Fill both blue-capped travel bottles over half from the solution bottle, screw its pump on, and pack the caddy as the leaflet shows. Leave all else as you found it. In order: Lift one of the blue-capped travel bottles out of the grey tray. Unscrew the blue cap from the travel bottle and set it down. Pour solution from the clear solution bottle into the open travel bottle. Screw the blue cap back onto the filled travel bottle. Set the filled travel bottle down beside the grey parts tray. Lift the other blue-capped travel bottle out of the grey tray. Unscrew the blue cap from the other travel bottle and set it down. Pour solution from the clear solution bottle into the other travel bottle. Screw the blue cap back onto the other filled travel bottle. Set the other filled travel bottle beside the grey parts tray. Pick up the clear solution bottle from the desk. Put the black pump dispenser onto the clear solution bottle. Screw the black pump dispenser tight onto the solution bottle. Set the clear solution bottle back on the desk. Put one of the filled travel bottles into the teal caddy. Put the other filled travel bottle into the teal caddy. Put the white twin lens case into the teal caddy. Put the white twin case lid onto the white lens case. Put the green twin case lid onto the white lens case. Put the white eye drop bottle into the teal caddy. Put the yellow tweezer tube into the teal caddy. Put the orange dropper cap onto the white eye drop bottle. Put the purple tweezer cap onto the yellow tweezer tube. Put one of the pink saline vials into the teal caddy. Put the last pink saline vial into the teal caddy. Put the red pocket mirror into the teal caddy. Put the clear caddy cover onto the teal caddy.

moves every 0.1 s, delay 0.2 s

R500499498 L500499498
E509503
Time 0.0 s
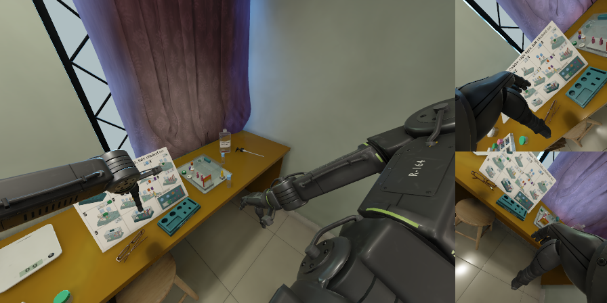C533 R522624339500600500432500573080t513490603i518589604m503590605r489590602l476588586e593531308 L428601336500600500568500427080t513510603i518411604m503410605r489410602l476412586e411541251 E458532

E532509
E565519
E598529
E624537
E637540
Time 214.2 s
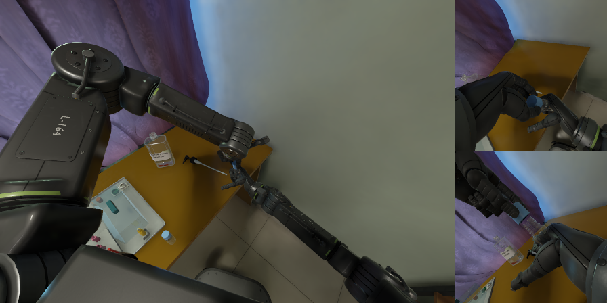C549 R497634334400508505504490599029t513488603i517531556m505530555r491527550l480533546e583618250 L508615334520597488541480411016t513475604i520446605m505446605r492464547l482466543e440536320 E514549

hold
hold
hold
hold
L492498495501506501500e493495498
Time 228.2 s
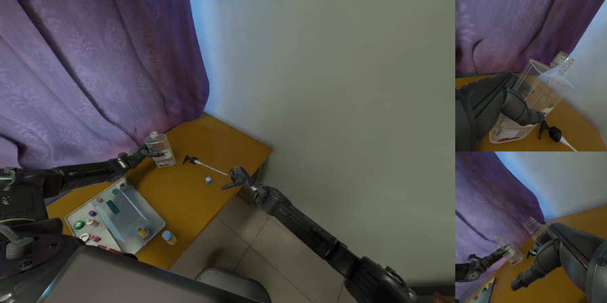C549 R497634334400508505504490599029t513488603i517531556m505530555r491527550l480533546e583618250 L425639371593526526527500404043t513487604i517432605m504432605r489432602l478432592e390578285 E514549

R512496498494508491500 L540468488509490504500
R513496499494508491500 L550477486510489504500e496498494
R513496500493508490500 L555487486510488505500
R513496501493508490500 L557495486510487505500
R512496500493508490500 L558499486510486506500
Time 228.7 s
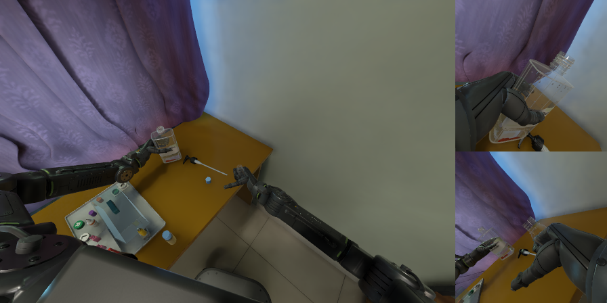C549 R501634334403520514513496599029t513488603i517531556m505530555r491527550l480533546e590615251 L438628369588526539538511408043t513487604i517432605m504432605r489432602l478432592e385573280 E514549

R512497499494508490500 L557499485510486507500
R513497499494508490500 L557498485510486507500
R512496499493508490500 L558498486510486507500e533537520
R512497499493508490500 L559498486509486507500
R512496500493508490500 L559498486509486508500
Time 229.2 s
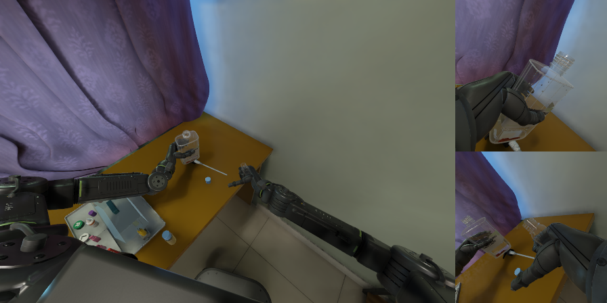C549 R507633335409536523526503597029t513488603i517531556m505530555r491527550l480533546e597607254 L463627364575526561554528421043t513487604i517431605m504432605r489432602l478432592e391584284 E514549

R512496500494507491500e506485512 L558497486509486508500e550550505
R510497499494507492500e505486511 L554497487510488509500e551552494
R508497499495506493500e503490509 L546496488510489509500e548547487
R505498499 L532494490511493511500e536533487
L518493492511496512500e522521489
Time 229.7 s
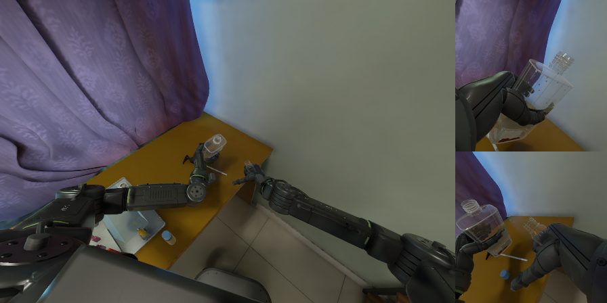C549 R512632335419551529538509592029t513488603i517531556m505530555r491527550l480533546e600601259 L488626359557524578565545439043t514487604i517431605m503432605r489432602l478432592e411603289 E514549

L509493495512498513500e511513490
L505492496512499514500e506509491
L504492496512500514500e504507491
L503491496512500514500e502506491
L503491496512501514500e501506491
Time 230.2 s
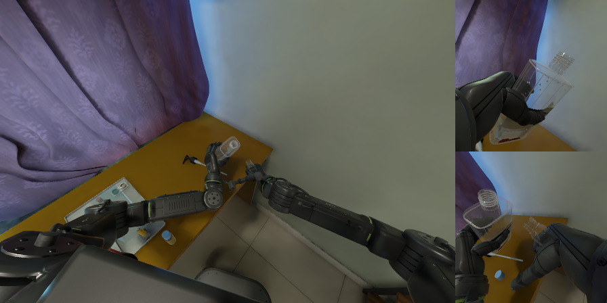C549 R514632336422555530541510591029t513488603i517531556m505530555r491527550l480533546e601599260 L496623357547520586558566453043t514487604i517431605m503432605r489432602l478432592e421614284 E514549

L503491496512500514500e501506491
L503491496512500514500e501505492
L503491496512500514500e501504493
L503491497512500514500e499501498
L502491497512500514500
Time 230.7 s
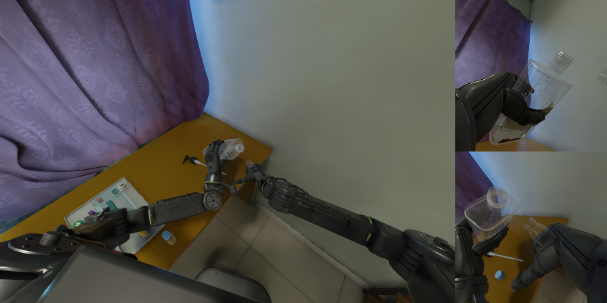C549 R514632336422555530541510591029t513488603i517531556m505530555r491527550l480533546e601599260 L498619355543513589540586468043t514487604i517431605m503432605r489433602l478432592e421617279 E514549

L502492497510500512500
L502493497508500509500
L501495498505500506500
hold
hold
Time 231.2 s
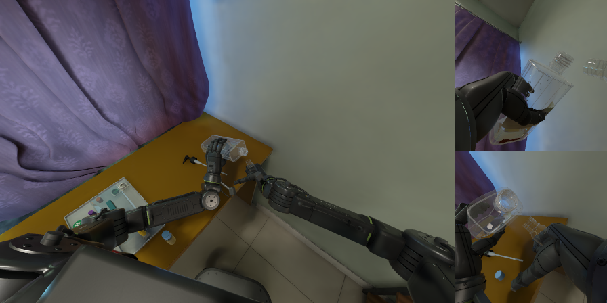C549 R514632336422555530541510591029t513488603i517531556m505530555r491527550l480533546e601599260 L499616354541508591524595481043t514487605i517431605m503432605r489433602l478432592e420616280 E514549

hold
hold
hold
hold
hold
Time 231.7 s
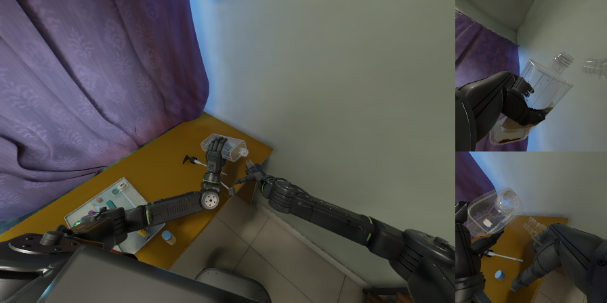C549 R514632336422555530541510591029t513488603i517531556m505530555r491527550l480533546e601599260 L499615354541507591522596483043t514487605i517431605m503432605r489433602l478432592e420616280 E514549

hold
L500500499502501502500
L501501498504501505500
L501501498505501507500
L501501498506500507500
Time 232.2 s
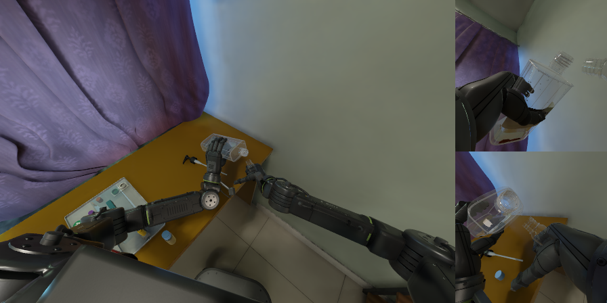C549 R514632336422555530541510591029t513488603i517531556m505530555r491527550l480533546e601599260 L499615354541507591521596483043t514487605i517431605m503432605r489433602l478432592e420616280 E514549

L501501498506500507500
L501500498506500507500
L501499498505500507500
L500498499505500506500
L500498499
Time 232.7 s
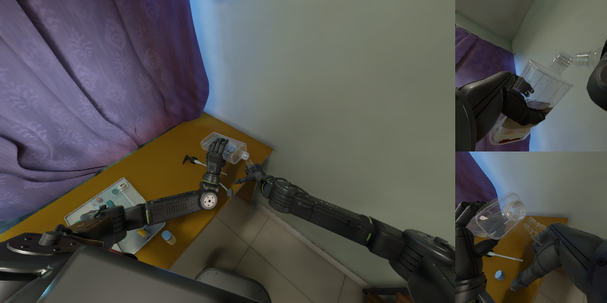C549 R514632336422555530541510591029t513488603i517531556m505530555r491527550l480533546e601599260 L499616354541503591511599491043t514487605i517431605m503432605r489433602l478432592e419615281 E514549

L500498499502501502500
hold
hold
hold
L500498499501500501500
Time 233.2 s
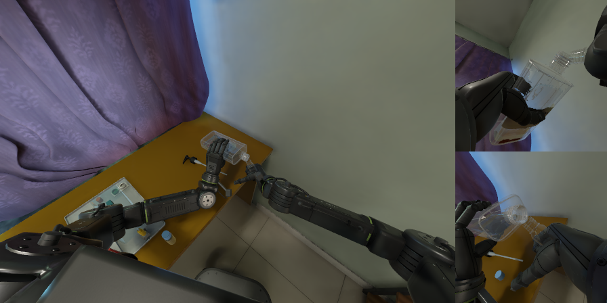C549 R514632336422555530541510591029t513488603i517531556m505530555r491527550l480533546e601599260 L499616354542502591506600495043t514487605i517431605m503432605r489433602l478432592e419614282 E514549

L500497499502499502500
L500496499503499503500
L500496498503500503500
L500495498503500504500
L500495499503500504500
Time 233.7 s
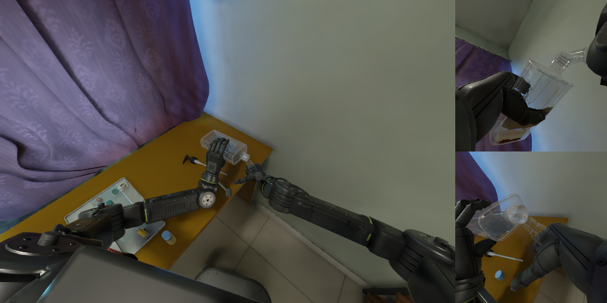C549 R514632336422554530541510591029t513488603i517531556m505530555r491527550l480533546e601599260 L499615354541501591504600497043t515487605i517431605m503432605r489433602l478432592e418614282 E514549

L500495499503500504500
L500496499503500504500
L500496498
L500497498502500502500
hold
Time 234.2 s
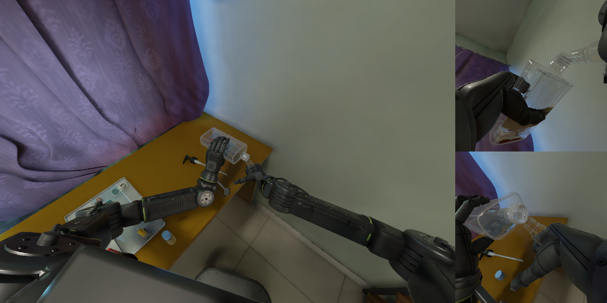C549 R514632336422554530541510591029t513488603i517531556m505530555r491527550l480533546e601599260 L499613354541499591498600501043t515487605i517431605m503432605r489433602l478432592e417613283 E514549

hold
hold
hold
hold
hold
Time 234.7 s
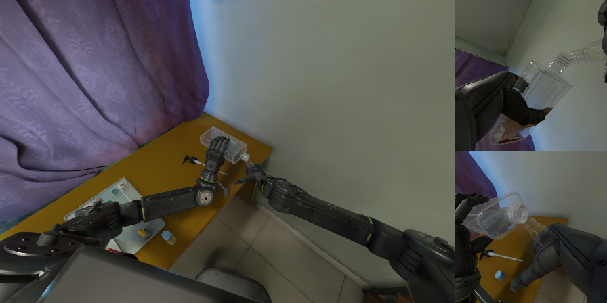C549 R514632336422554530541510591029t513488603i517531556m505530555r491527550l480533546e601599260 L499613354541499591497600503043t515487604i517431605m503432605r489433602l478432592e417612283 E514549

L501498499501500501500
L501497499502500502500
L501496499502500503500
L500497499502500503500
L500497499
